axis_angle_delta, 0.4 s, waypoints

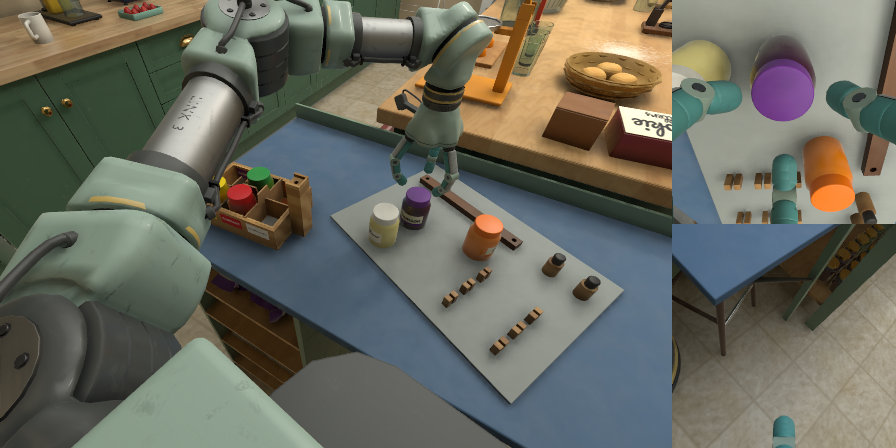R 290 -437 197, 64 52 -56, 54 -83 -15, 142, tips 0 -82 147, 71 41 147, -71 41 147. L 585 223 127, 0 0 -100, 99 16 0, 59, tips 0 37 146, 32 -19 146, -33 -19 147. Base. Head 38 46. Camera 91 47 522, 55 43 -72, 61 -79 0

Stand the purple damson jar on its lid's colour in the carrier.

right position: -0.1 0.1 0.1; rotation: -0.55 -0.83 0.11 0.1
left position: 0.0 0.1 -3.8; rotation: 1.00 -0.03 -0.03 0.2; gripper: 5.9; thumb: 0.0 -0.1 0.0; index: -0.1 0.0 0.0; middle: 0.0 0.0 0.0
base: 0.0 0.0 0.0
